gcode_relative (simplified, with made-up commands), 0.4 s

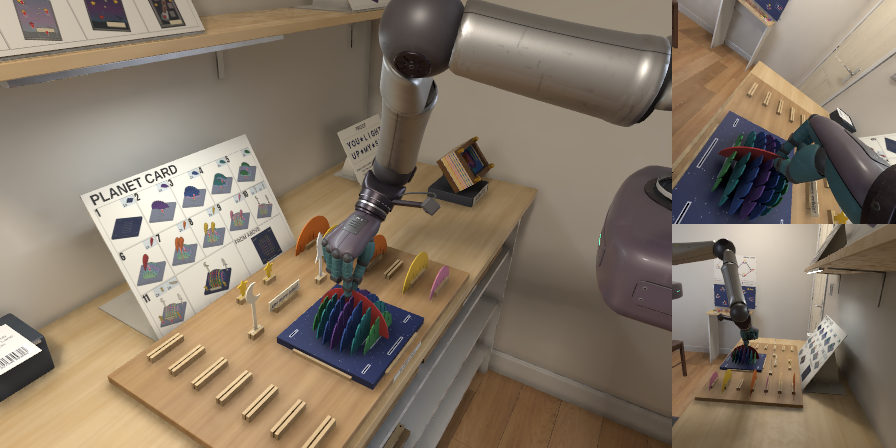R 516 44 114, 2 12 -99, 14 98 12, 0, tips 16 39 124, 17 51 126, 6 44 65, -10 42 58, -22 41 52. Base. Camera 151 656 632, 48 -74 -48, -84 -55 1

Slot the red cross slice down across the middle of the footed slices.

G91 G1 X0.2 Y0.3 Z-1.2
M100 (thumb) -1.0 -7.2 1.8
M100 (index) -1.0 6.9 2.1
